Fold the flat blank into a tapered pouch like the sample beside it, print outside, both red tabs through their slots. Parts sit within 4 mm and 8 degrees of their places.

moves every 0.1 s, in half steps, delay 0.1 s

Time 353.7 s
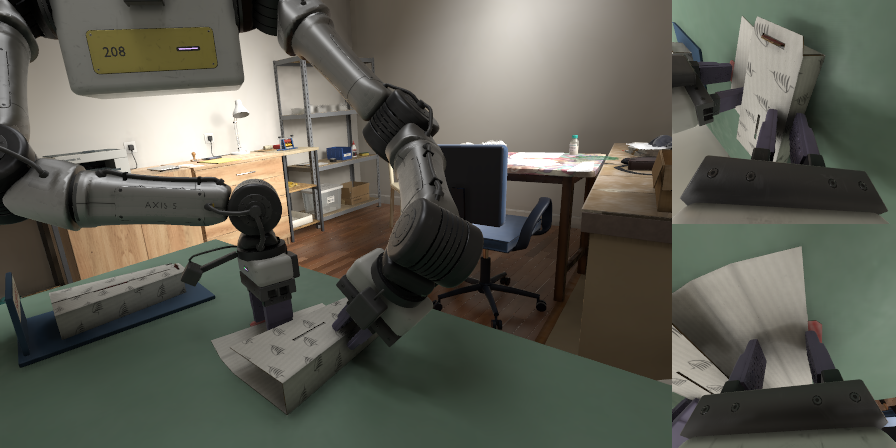C516 R471577386503600495449506586051e390511378 L500570367449576540560565453019e527510427

R498508499
R497506501
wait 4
R497502501
R496496502
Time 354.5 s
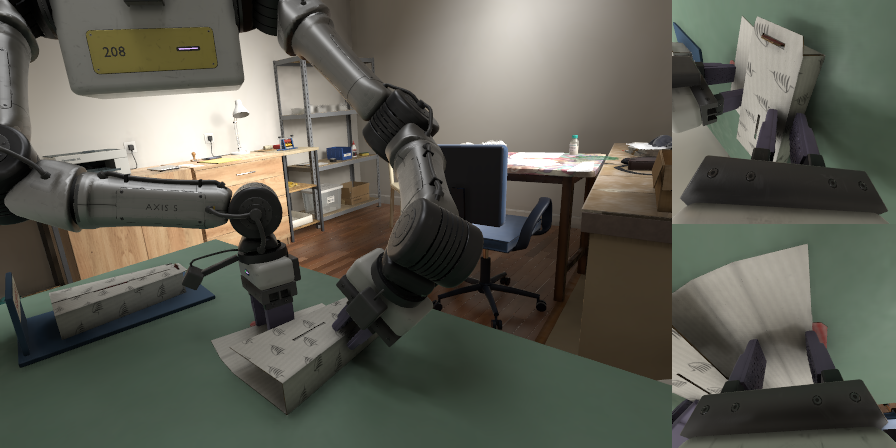C516 R471578386504600494449507586051e391512379 L500570367449576540560565453019e527510427

R495488504
R494482508502500501500
R490480510503500502500
R483490510503500502500
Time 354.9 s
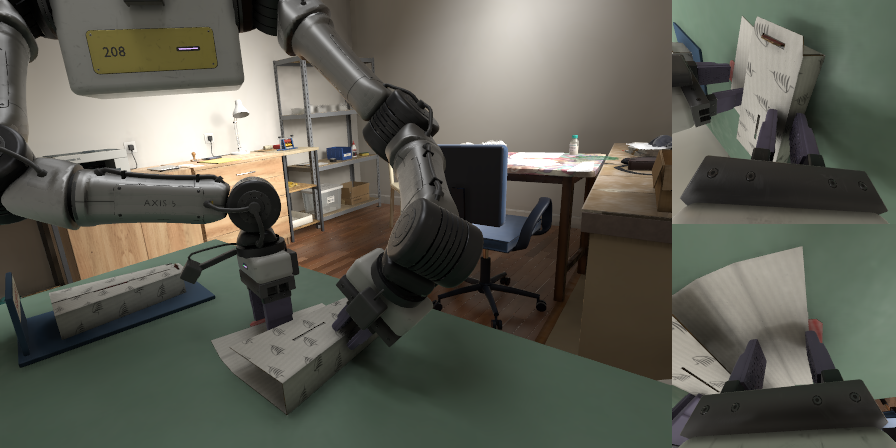C516 R471575387504600495449506586051e390511378 L500570367449576540560565453019e527510427

R472502505
R463510494502500501500
R456512479
R452512472
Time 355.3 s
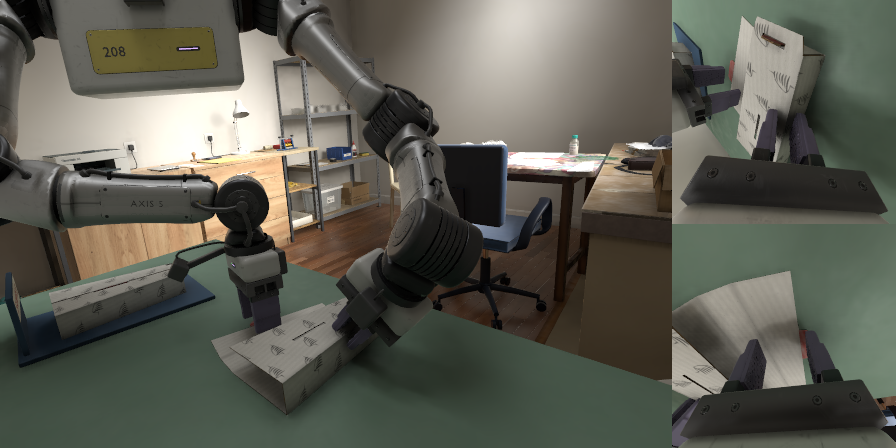C516 R465575386503600496449505586051e386512376 L500570367449576540560565453019e527510427

R453512473
R470512484
R487512494
R499510502
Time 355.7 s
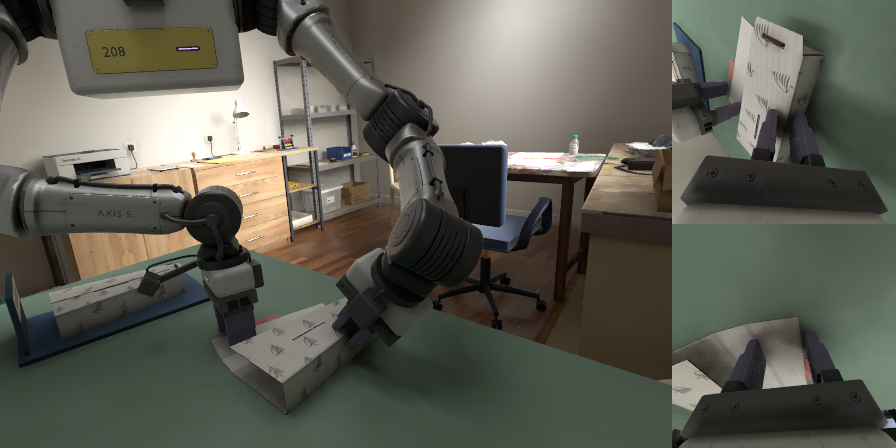C516 R458577382503600496449505586051e378512374 L500570367449576540560565453019e527510427

R499508502
hold
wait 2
R492492509
R490482515
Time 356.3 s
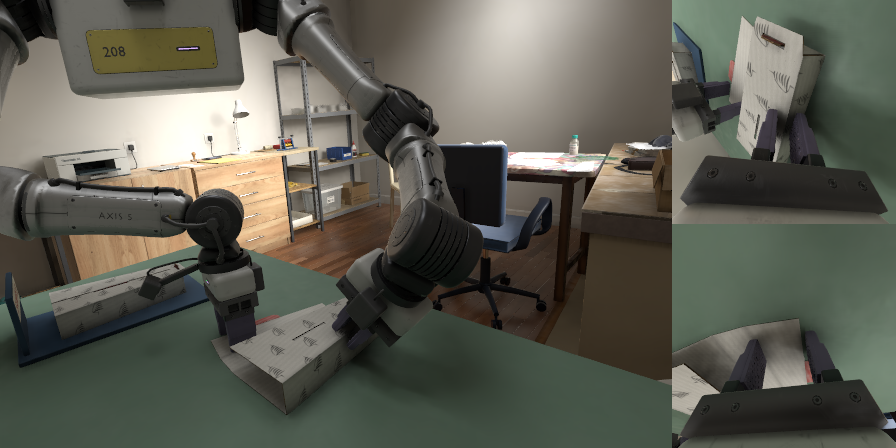C516 R458578382502600496449504586051e378512374 L500570367449576540560565453019e527510427

R501478523
R520482531
R537488535500498500500
R543496532
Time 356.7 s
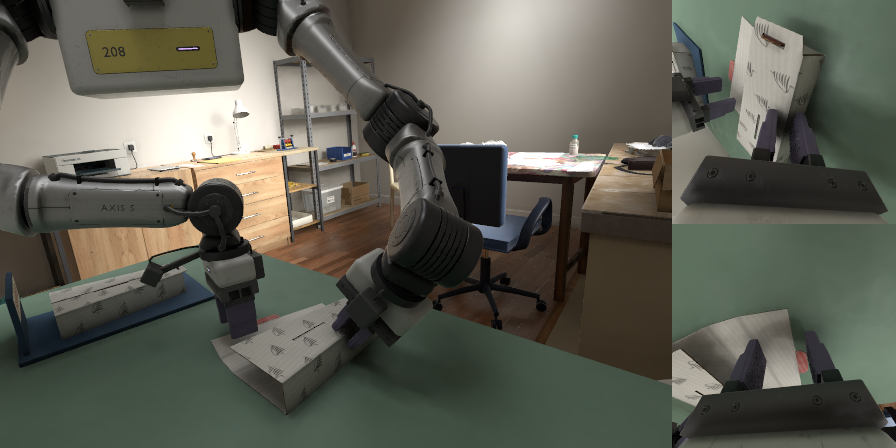C516 R459574386503600496449505586051e378512374 L500570367449576540560565453019e527510427

R541504526
R530510520
R514512512
R502512504
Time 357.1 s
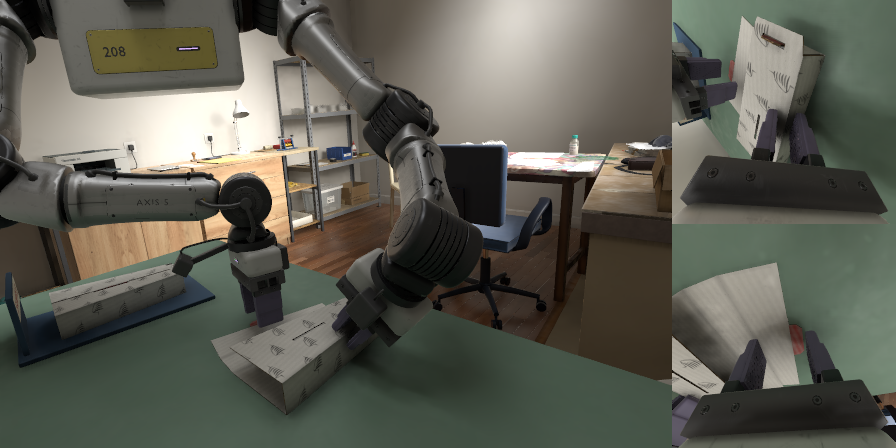C516 R467575391503600496449505586051e387513378 L500570367449576540560565453019e527510427

hold
hold
R499500502
hold
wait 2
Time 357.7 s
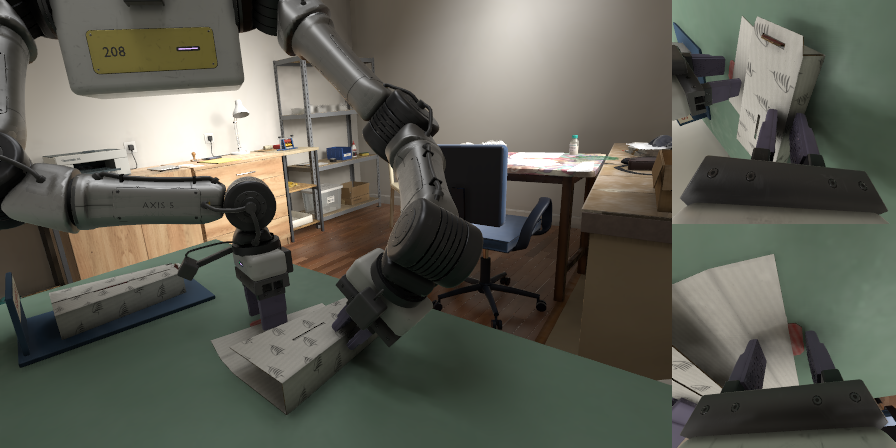C516 R468576391503600496449505586051e388513379 L500570367449576540560565453019e527510427

hold
R495502504
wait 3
R496504502
R495506504
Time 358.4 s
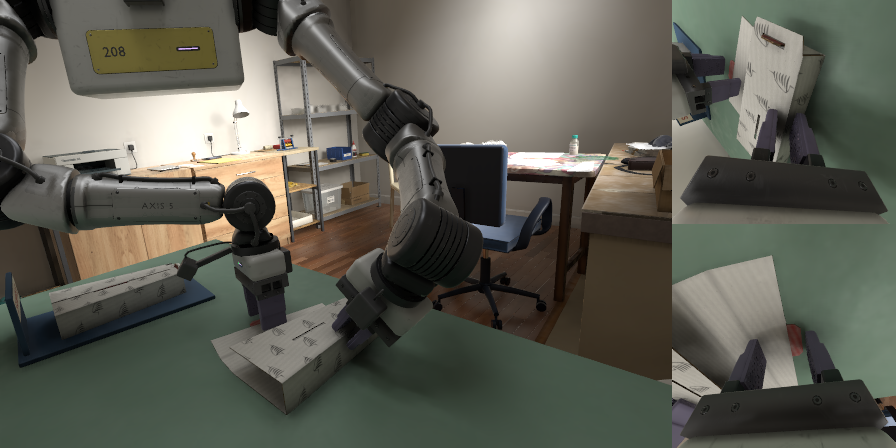C516 R467576391503600496449505586051e387513379 L500570367449576540560565453019e527510427

R495510504
R496510502e502498497
R497508501e504496498
R499506497
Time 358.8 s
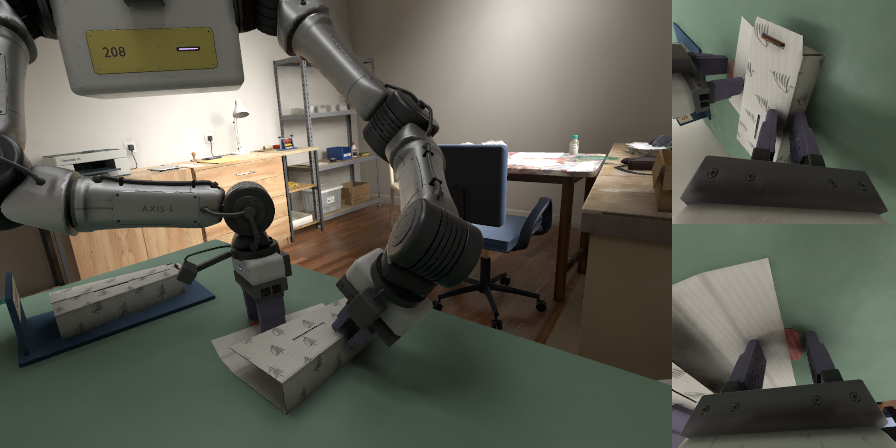C516 R467578392503600496449505586051e387514379 L500570367449576540560565453019e527510427

R503504495
R505504489
R506502487
R504498491
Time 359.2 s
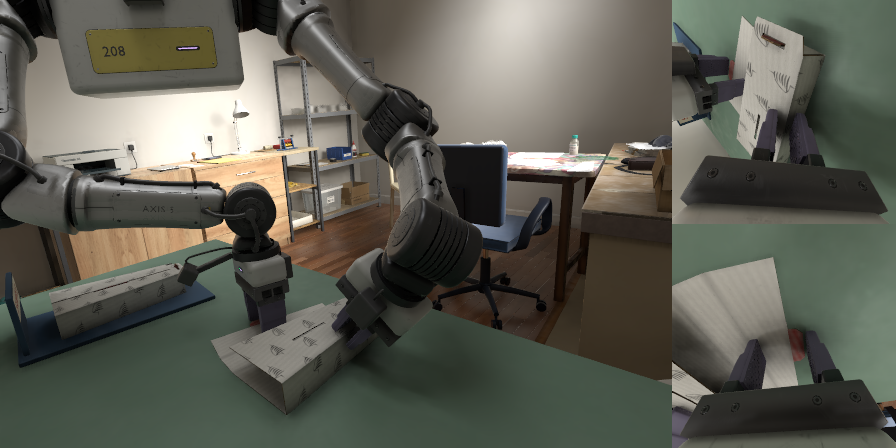C516 R468578391502600497449504586051e388513379 L500570367449576540560565453019e526510427

R501494496
R501490496
R498496503
R494502508
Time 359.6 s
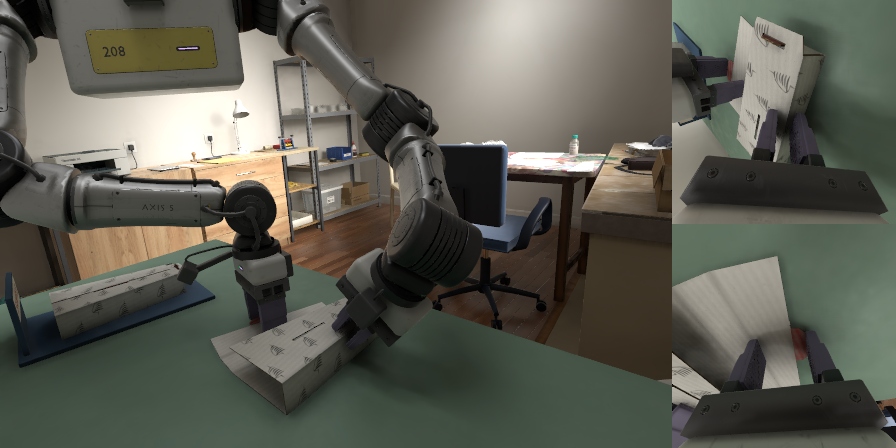C516 R468577390502600497449504586051e388513379 L500570367449576540560565453019e526510427

R493508510
R495510504
R501506496
R505502489
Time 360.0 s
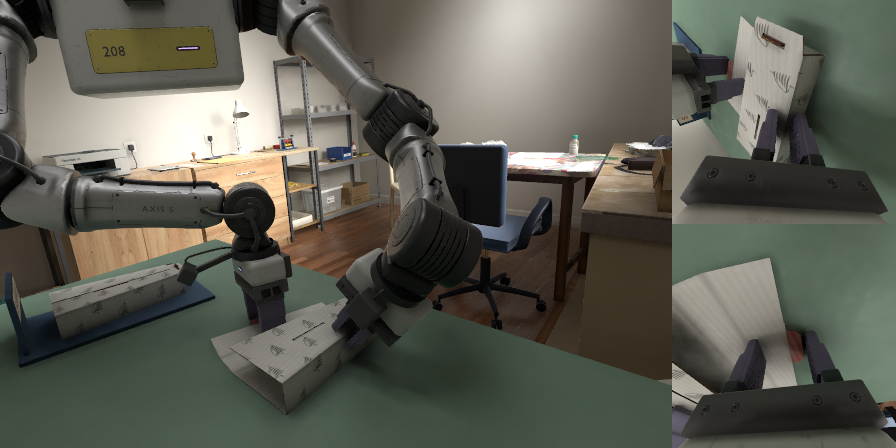C516 R467578391502600496449504586051e387513379 L500570367449576540560565453019e526510427

R505498489
R503494492
R502490494
R502488494
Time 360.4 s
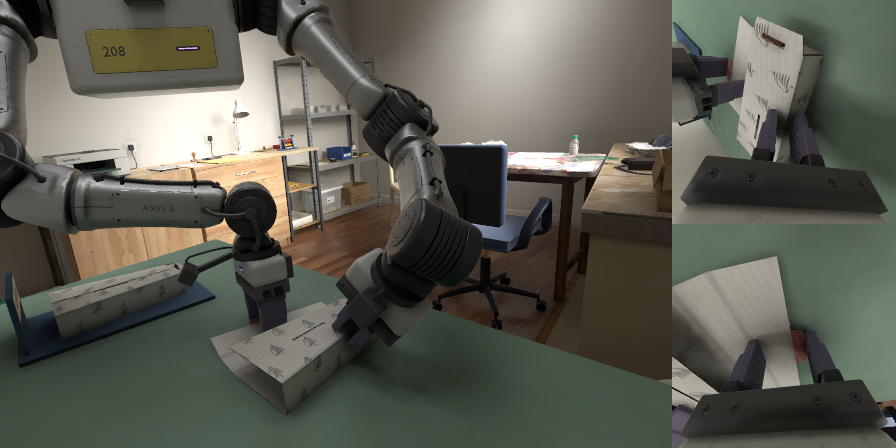C516 R468578390502600497449504586051e388513379 L500570367449576540560565453019e526510427

R502490494
R503490492
R503492492
R503496492
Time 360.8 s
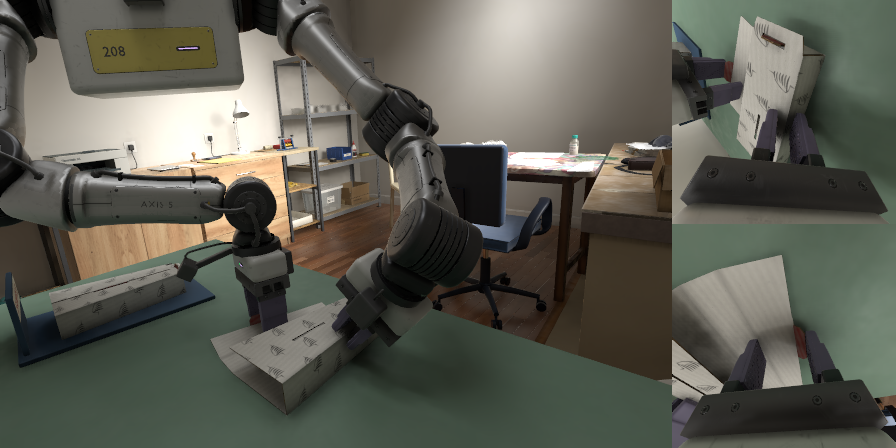C516 R468576389503600496449504586051e388512378 L500570367449576539560565453019e526510427

R502502497
R503506495
R503508495
R503508492
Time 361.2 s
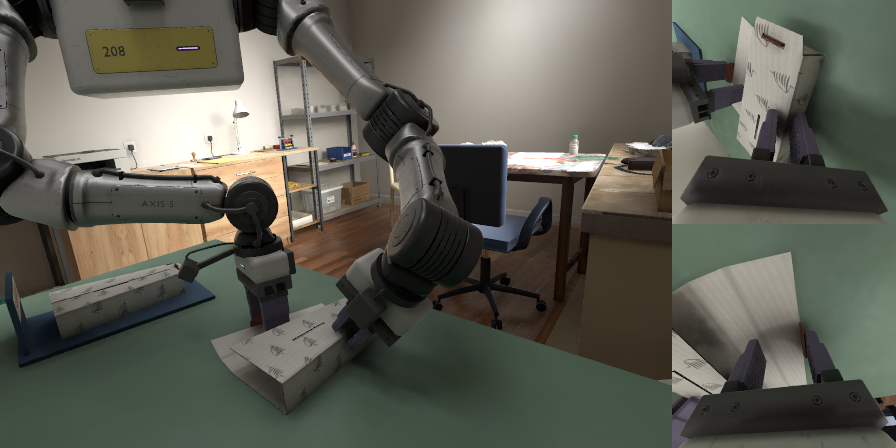C516 R469576388503600496449505586051e389512378 L500570367449576539560565453019e526510427

R503506492498500499500
R503506492495500497500
R502508494
R499510497
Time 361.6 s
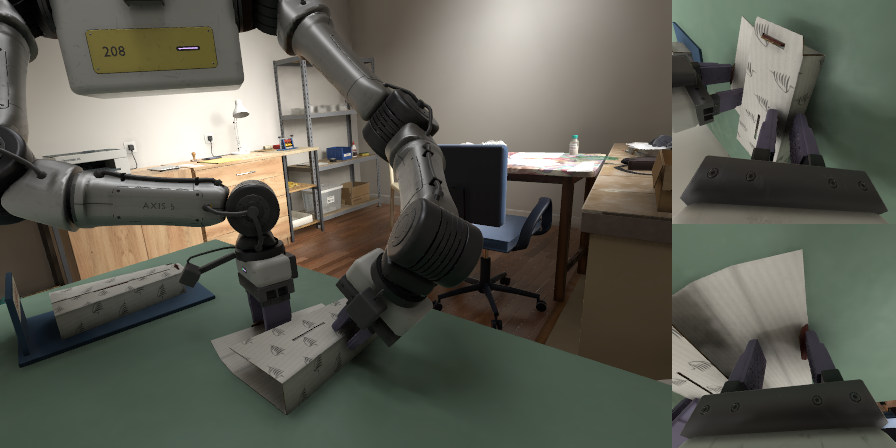C516 R470577386504600494449507586051e390512378 L500570367449576539560565453019e526510427

hold
hold
hold
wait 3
R496496502
